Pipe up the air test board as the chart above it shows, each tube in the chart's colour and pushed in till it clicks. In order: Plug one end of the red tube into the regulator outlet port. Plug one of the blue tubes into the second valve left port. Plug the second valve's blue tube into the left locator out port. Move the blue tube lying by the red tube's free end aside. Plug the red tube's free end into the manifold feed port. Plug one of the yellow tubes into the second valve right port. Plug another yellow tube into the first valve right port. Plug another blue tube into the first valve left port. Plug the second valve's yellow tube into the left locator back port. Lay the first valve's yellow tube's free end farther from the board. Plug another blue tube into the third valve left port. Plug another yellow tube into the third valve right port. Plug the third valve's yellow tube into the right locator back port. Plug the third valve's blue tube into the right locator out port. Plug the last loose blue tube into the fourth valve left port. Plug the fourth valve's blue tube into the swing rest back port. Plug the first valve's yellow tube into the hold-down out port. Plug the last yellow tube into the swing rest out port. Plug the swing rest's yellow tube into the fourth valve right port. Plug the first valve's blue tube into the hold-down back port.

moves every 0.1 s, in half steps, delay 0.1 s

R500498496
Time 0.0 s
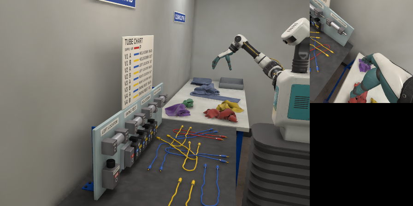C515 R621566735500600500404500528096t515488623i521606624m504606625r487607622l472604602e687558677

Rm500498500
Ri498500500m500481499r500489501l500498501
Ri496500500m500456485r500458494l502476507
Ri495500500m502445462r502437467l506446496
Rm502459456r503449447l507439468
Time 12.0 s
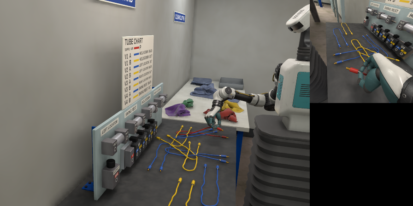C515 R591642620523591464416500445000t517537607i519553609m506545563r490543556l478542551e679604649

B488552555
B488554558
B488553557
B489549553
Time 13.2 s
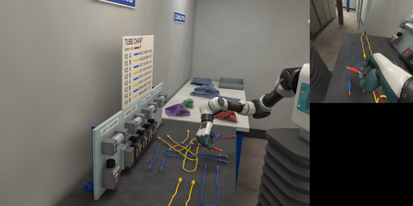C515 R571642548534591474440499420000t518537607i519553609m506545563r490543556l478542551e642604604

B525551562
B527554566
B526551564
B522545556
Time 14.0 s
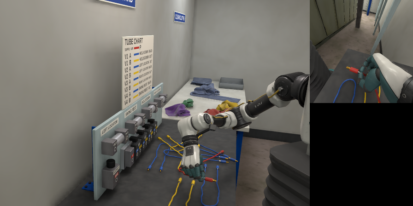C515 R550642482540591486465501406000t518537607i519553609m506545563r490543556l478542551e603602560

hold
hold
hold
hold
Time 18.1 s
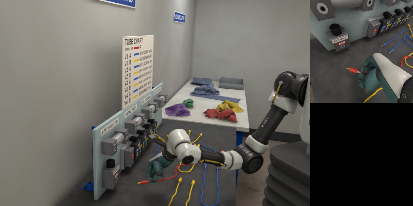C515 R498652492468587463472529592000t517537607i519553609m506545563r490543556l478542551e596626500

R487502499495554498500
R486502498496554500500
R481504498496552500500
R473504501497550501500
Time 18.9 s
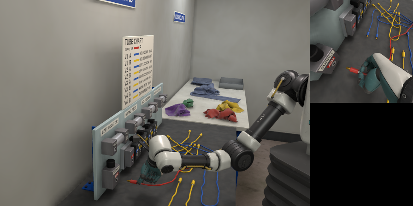C515 R487655494452586484531534589000t517537607i519553609m506545563r490543556l478542551e581615490

R495498502
hold
hold
hold
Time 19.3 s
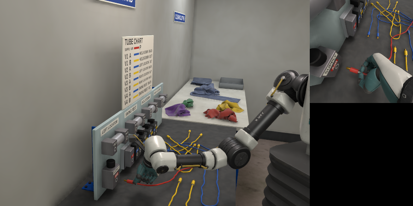C515 R486656494451586485532534588000t517537607i519553609m506545563r490543556l478542551e580615490

hold
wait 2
R503494499
hold
hold
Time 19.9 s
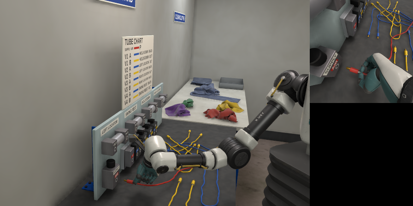C515 R485655494451586485532534588000t517537607i519553609m506545563r490543556l478542551e580615490

hold
R491498500500502500500
R481498502
R474496504
R477496503
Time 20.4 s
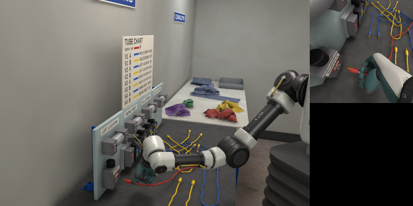C515 R482656495451586485533534588000t517537607i519553609m506545563r490543556l478542551e577612489

R479496502
R484496502
R488496503
R490494502
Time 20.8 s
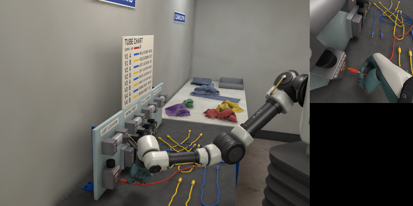C515 R478656495451586485533534588000t517537607i519553609m506545563r490543556l478542551e573608488

R494496504
R495496502
R495496502
R495494502
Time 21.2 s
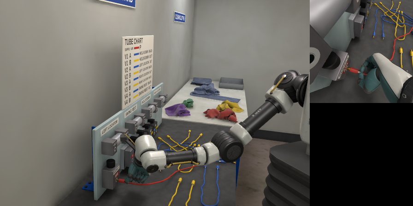C515 R477656496451586485533534588000t517537607i519553609m506545563r490543556l478542551e572607488

hold
hold
hold
hold
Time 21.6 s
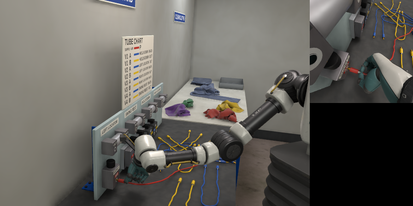C515 R476656496451586485533534588000t517537607i519553609m506545563r490543556l478542551e572607488

hold
hold
hold
hold
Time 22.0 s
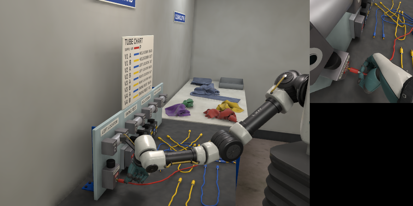C515 R476656496451586485533534588000t517537607i519553609m506545563r490543556l478542551e572607488

R492494503
R485492504
R478490505
R473490505
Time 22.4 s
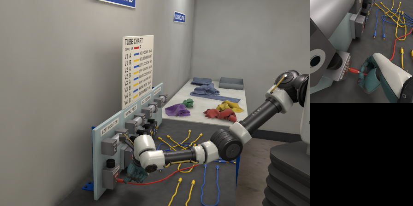C515 R475656496452586485533534588000t517537607i519553609m506545563r490543556l478542551e570605488

R473490507
R471492506
R476498504
R479498503
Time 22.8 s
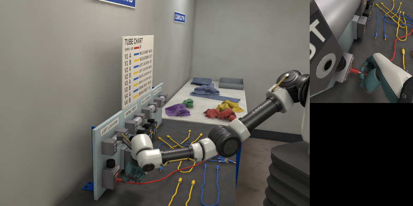C515 R473656497452586485533534588000t514538607i519554610m506545563r490543556l478542551e567601487

R479500503
R480500506
R488498503
R499496502
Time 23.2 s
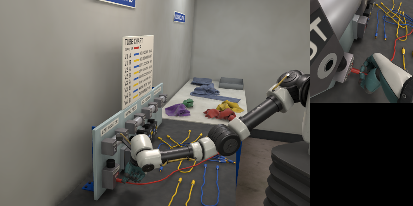C515 R473656497451586485533534588000t513538606i519554610m506545563r490543556l478542551e567601487

R507496499
R513494495
R513494495
Rt507524482i506475478
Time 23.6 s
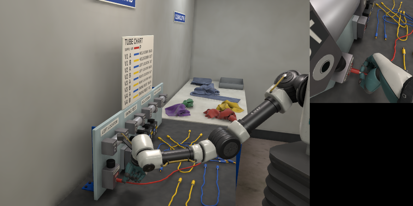C515 R474656497451586485533534588000t514538607i519554610m506545563r490543556l478542551e570605488

hold
R511496496t507526480i506474477
hold
Rt507523483i506477480m500500501r500500501l500500501
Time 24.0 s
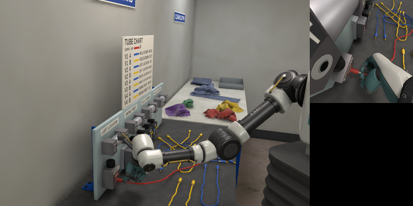C515 R474656497451586485533534588000t514538607i519553610m506545563r490543556l478542551e570605488

R506496496t505512492i503489489m500499505r500499502l501499503
Rt504498499i500505497m500501507r500499505l501498507
R503496497t503492499i499511498m500499509r500498505l500498505
Rt502490500i499512500l500499503
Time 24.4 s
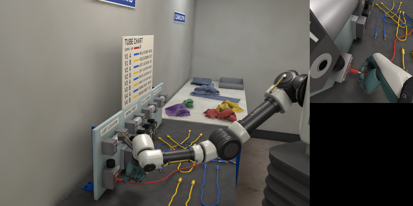C515 R475656497451586485533534588000t517537606i519555607m507545568r490542560l479540555e570605488

R500496500t500492501r500500502l500500502
R500494500t500497500i500503500m500500502r500500502
Rr500500502
R507490499t500501500i500499500r500500502l501500501
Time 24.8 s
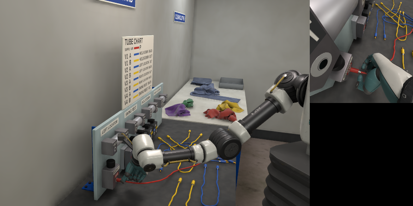C515 R474655497451586485533534588011t518529606i518566608m506544574r490541563l478539558e570605488

R512482497r500500502
R520466500501496503500l500500501
R528448506503494503500r500499501
R537458530504484511500r500499501
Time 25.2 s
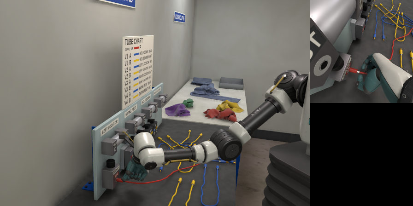C515 R477650497450585485531534589010t518529607i518565608m507544574r490541565l478539559e573609490

R544486562507472519500
R554516590509460524500
R559526603512454527500
R556522594513454525500
